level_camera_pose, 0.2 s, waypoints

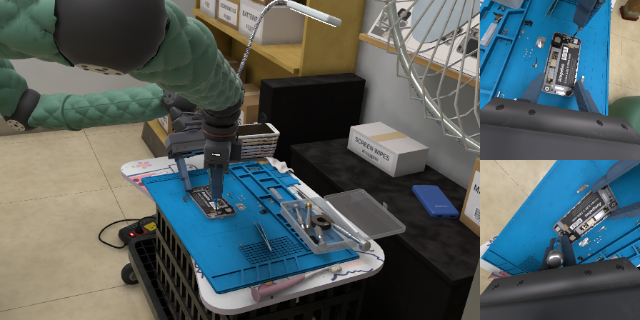R -13 550 1005, 0 100 0, 7 0 100, 10. L -50 594 1111, 30 74 -61, -89 0 -45, 57. Base. Camera 618, 3 43 90, 100 -6 0
R497637501500600500507500600010 L487648528530574439411500455057 B500500500

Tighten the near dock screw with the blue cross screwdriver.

R497638501500600500542500591000 L487649528530574440411500455057
